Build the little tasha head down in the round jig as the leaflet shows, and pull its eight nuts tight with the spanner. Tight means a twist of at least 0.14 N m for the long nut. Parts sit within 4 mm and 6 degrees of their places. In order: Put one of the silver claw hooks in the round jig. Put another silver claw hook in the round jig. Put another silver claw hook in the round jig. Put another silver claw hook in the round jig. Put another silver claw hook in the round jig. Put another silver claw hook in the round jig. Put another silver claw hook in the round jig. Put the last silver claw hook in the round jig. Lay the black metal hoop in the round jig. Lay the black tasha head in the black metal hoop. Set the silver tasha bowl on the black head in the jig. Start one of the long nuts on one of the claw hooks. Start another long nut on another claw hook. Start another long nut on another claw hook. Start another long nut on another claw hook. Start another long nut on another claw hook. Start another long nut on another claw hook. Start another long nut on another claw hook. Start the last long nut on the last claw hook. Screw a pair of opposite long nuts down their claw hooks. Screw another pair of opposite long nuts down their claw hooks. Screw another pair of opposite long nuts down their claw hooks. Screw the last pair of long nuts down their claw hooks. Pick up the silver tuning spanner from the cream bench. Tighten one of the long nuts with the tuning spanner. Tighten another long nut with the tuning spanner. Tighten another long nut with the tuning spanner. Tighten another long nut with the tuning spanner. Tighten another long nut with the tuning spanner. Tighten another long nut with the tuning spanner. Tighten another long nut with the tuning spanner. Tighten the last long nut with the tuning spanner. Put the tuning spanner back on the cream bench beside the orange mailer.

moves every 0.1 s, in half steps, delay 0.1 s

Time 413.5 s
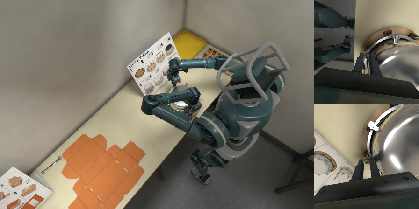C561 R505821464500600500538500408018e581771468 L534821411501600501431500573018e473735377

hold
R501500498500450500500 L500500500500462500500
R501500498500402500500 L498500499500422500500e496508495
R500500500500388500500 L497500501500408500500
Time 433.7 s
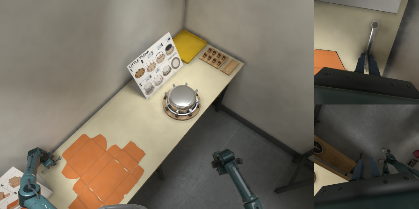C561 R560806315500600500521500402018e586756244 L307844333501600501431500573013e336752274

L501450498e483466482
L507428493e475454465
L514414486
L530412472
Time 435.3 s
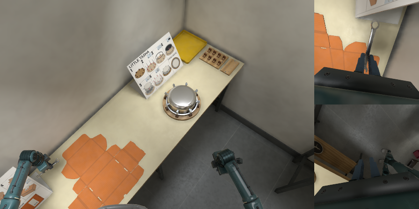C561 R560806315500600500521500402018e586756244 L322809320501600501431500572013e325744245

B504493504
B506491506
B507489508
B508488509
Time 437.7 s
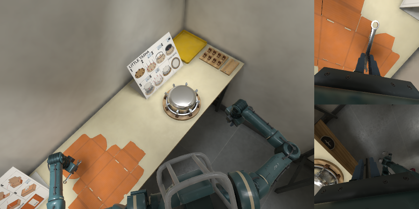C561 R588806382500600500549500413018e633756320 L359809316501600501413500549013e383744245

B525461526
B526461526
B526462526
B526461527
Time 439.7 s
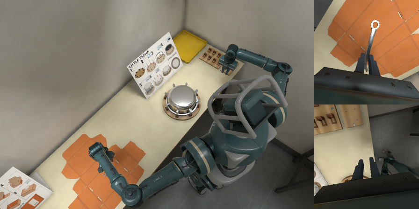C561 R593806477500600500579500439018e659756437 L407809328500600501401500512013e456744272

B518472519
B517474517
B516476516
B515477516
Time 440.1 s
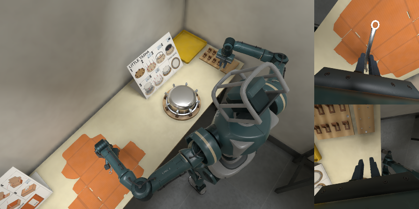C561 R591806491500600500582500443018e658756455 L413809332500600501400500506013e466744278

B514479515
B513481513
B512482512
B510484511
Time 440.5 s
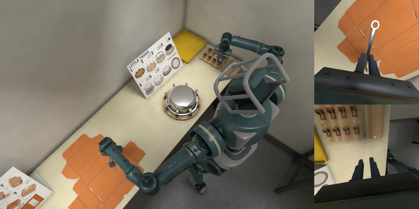C561 R588806501500600500585500447018e657756469 L418809335500600501400500502013e473744283

B509485510
B508487509
B507490507
B505492506
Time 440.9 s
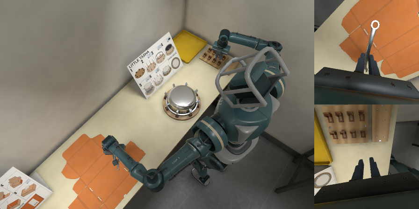C561 R587806508500600500586500449018e656756478 L421809336500600501400500499013e478744287

B504493504
B503495503
B502497502
hold
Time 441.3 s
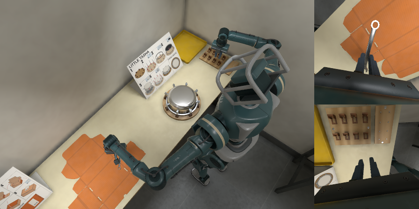C561 R586806511500600500587500450018e656756483 L422808337500600501400500497013e480744289

hold
hold
hold
L512506515500506500500
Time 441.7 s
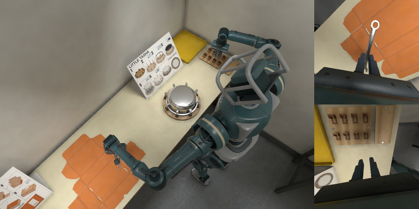C561 R586806511500600500587500450018e656756483 L422809337500600501400500497013e480744289

L526512534500514500500
L545508556500522500500
L560502576500530500500
L565498586500534500500
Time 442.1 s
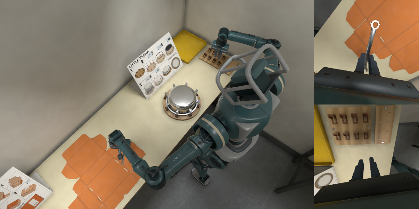C561 R586806511500600500587500450018e656756483 L430810347500600501401500510013e480743290

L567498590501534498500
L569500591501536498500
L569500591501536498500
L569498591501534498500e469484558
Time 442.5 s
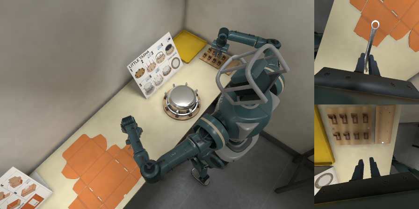C561 R586806511500600500587500450018e656756483 L445810366500600501407500537013e475742296

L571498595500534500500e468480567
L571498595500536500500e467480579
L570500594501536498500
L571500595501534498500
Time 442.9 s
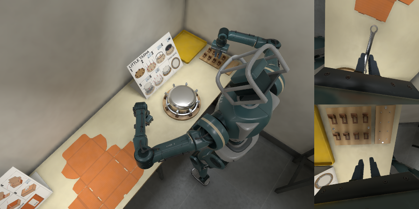C561 R586806511500600500587500450018e656757483 L461810387501600500420500561002e468738311

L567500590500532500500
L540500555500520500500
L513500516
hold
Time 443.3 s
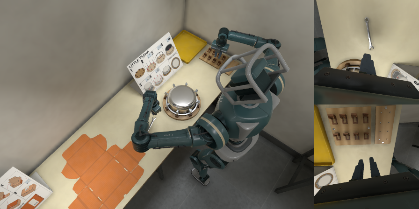C561 R586806511500600500587500450018e656756483 L472810402501600499433501574000e463736330

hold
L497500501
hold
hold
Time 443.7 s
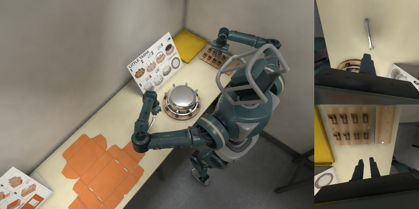C561 R586806511500600500587500450018e656756483 L472810402501600500433501574000e463736329

L492522494500486500510
L482546491500470500522
L476568486500458500500
L472580484499454502519
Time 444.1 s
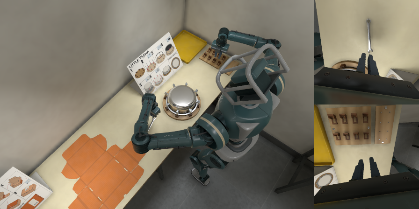C561 R586806511500600500587500450018e656756483 L470817401501600500423501563013e463738329

L477582487499464502500
L486576493502476501500e499522509
L493558496502486501500
L497538498
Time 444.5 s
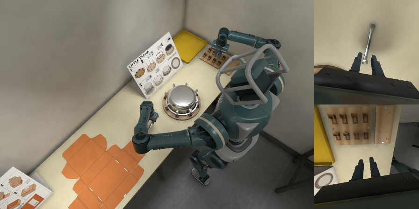C561 R586806511500600500587500450018e656757483 L465834398501600500409501542028e463744331

L500520500
hold
L500500500
hold
L500502500
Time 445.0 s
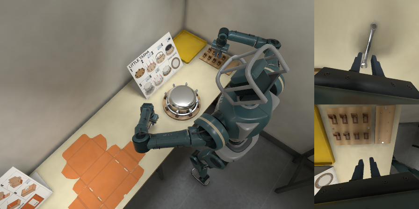C561 R586806511500600500587500450018e656757483 L465838398501600500409500541028e463746332

L500512500
L500524500
L500528500500498500500
L500526500
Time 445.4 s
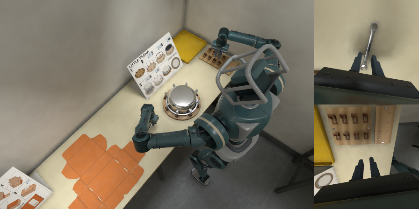C561 R586806511500600500587500450018e656757483 L465841398501600500409500541028e463748333

L500516500
L500506500500500500473
hold
hold
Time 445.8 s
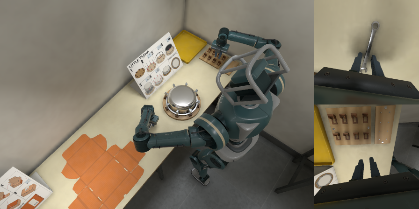C561 R586806511500600500587500450018e656757483 L465843399500600501409500540022e463749334

hold
hold
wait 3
L501480498
L501452498
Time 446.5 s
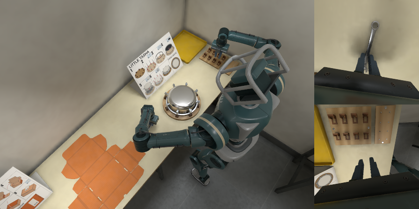C561 R586806511500600500587500450018e656757483 L465843399500600501409500541012e463749334

L499424502e499464476
L500410500e500458478
L500406500
L503410502500502500500
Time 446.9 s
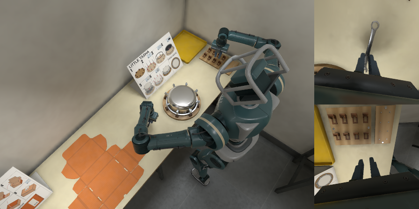C561 R586806511500600500587500450018e656757483 L465828398500600501409500541012e463742329

L518422517500518500500
L536438533498538499500
L554466552498558499500
L563494564501566498500
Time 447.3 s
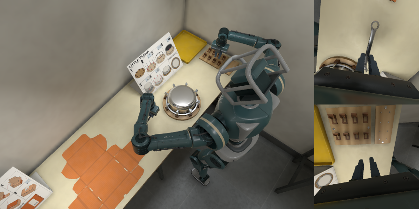C561 R586806511500600500587500450018e656756483 L469811402500600500416500554012e463737329

L551524550501552498500e499502564
L530546527500528500500
L512550510500512500500
L502540501
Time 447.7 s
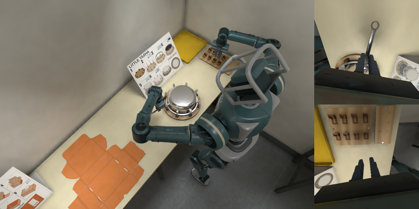C561 R586806511500600500587500450018e656756483 L480815412501600500441501581012e463738342

L500522500
hold
L500500500
hold
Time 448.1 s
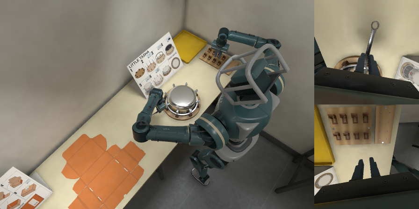C561 R586806511500600500587500450018e656756483 L480821412501600500442501582012e463740344

L502500501
L506502509
L512504515500498500500
L514502519
L513500520502502501500
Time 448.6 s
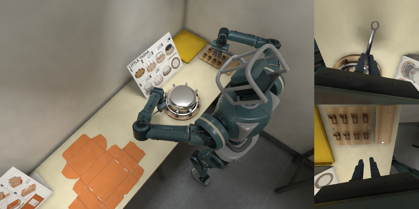C561 R586806511500600500587500450018e656756483 L482821415501600500442501581012e463741346

L507500522503520499500
L496500521501538498500
L491500521500552500500e503498521
L492500526500558500500e505496522
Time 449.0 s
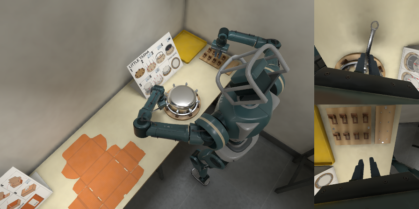C561 R586806511500600500587500450018e656756483 L482821419501600500459500591012e463741350

L494500527500560500500e505498525
L498500528503560499500e505500522
L501500527503560499500
L503500528502562501500
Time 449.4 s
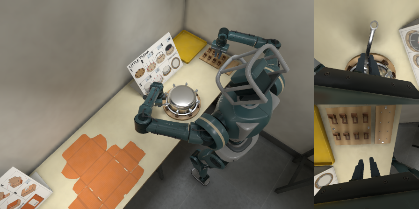C561 R586806511500600500587500450018e656756483 L481821425501600500503500600013e464741355

L507500529502562501500
L511500527501562498500
L514500526501562498500
L515500524501560498500e506498523
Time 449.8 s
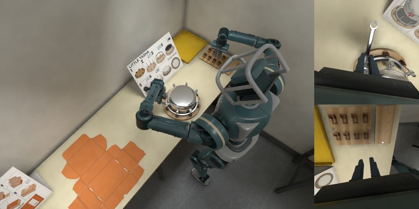C561 R586806511500600500587500450018e656756483 L482821430501600500548500588013e466742360

L516500520501552498500
L514500514502542501500
L511500509502526501500
hold
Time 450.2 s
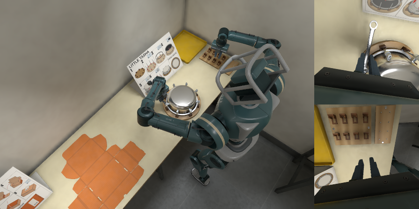C561 R586806511500600500587500450018e656756483 L485821434500600500575500566013e467742365

L503500502501502498500
hold
hold
L493500503501492498500
L483500503501482498500
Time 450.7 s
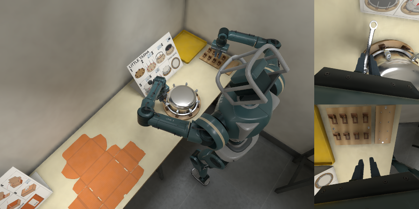C561 R586806511500600500587500450018e656756483 L485821434500600500576500565013e467742365

L466500508500472500500
L456500512500462500500
L456500512500446500500e501496506
L458500508499432502500
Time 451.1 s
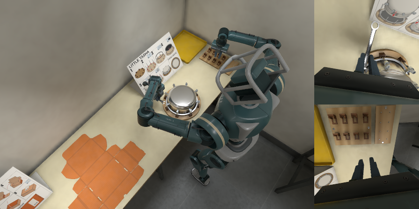C561 R586806511500600500587500450018e656756483 L477821436501600500558499582012e467743365

L470498506499426502500
L486500507500426500500
L503500507500426500500
L516500508500428500500e503494509
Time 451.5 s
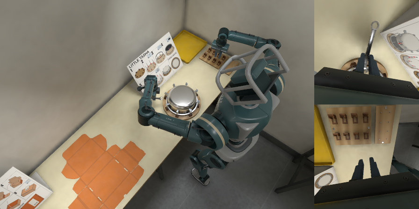C561 R586806511500600500587500450018e656757483 L472821438501600500505500600012e468743366

L522500507499442502500
L518498505499458502500
L508500503500476500500
L502500501
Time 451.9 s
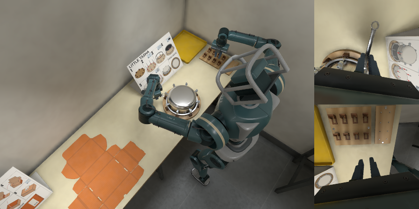C561 R586806511500600500587500450018e656756483 L476821439501600500466500594012e468742368

hold
hold
L508498506
L519498510
L522500514
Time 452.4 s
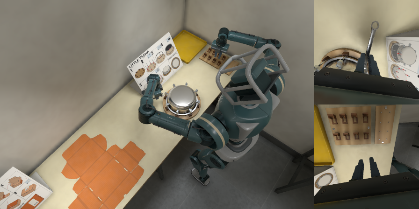C561 R586806511500600500587500450018e656756483 L477821440501600500465500594012e469742369

L519500515500502500500
L509500518500520500500
L498500521500540500500
L497500522502550501500
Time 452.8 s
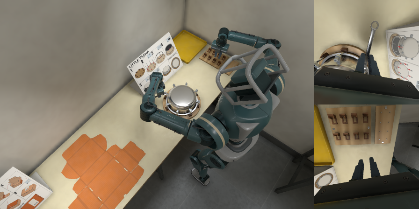C561 R586806511500600500587500450018e656756483 L480821443501600500471500596012e470743372

L500500526502556501500e511498519
L501500527500560500500
L504500527500560500500
L508500527501560498500
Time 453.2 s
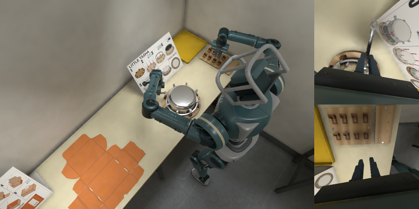C561 R586806511500600500587500450018e656756483 L480821448500600500512500599013e473744377

L511500527503560499500
L514500526503560499500
L515500524501560498500e515502522
L519500522501560498500e514500519
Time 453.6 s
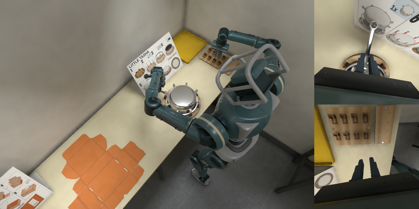C561 R586806511500600500587500450018e656756483 L481821454500600500554500584013e476746381

L520500520503558499500e512502515
L521500516503552499500
L518500512501542498500
L512500508501524498500
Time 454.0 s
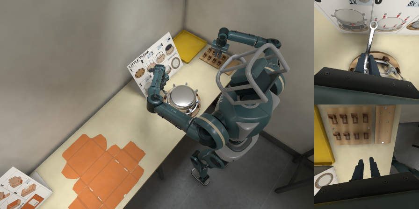C561 R586806511500600500587500450018e656756483 L485821458500600500584500554013e478746385

L507500504
hold
hold
L497500505500494500500
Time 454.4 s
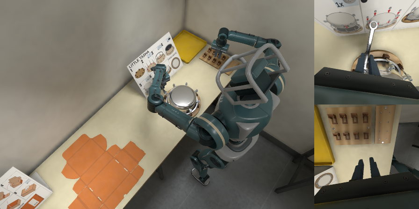C561 R586806511500600500587500450018e656756483 L486821458500600500589500545013e479746386

L487498508500488500500
L481484514503490499500
L479468517504492501500
L490454508502480501500
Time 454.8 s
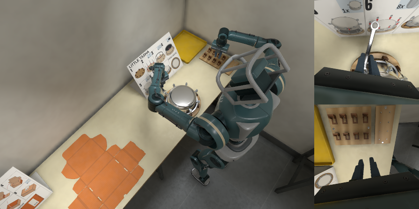C561 R586806511500600500587500450018e656756483 L483819460501600501586499551012e480746387

L498444503502460504500
Re499500502 L503458499502436508500e498466496
L506482494502414511500e500474500
L513494492502406511500e504480505
